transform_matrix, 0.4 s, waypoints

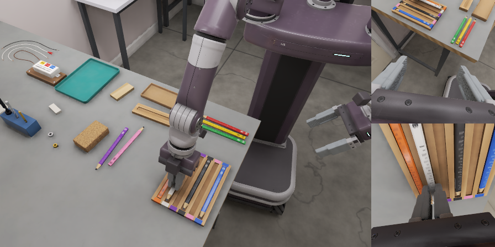R 575 -298 838, 27 -5 -96, 18 98 0, 11. L 387 40 946, 20 -70 -68, -98 -20 -8, 94. Camera 899 -180 1522, -61 -17 -78, -29 96 1
right matrix: -0.947 0.180 0.267 0.575 0.175 0.984 -0.045 -0.298 -0.270 0.004 -0.963 0.838; gripper: 0.011
left matrix: 0.080 -0.976 0.204 0.387 -0.681 -0.203 -0.704 0.040 0.728 -0.083 -0.681 0.946; gripper: 0.094

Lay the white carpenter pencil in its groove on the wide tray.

right matrix: -0.946 0.180 0.270 0.575 0.174 0.984 -0.045 -0.298 -0.274 0.004 -0.962 0.828; gripper: 0.000
left matrix: 0.079 -0.976 0.205 0.387 -0.681 -0.203 -0.704 0.040 0.728 -0.084 -0.680 0.946
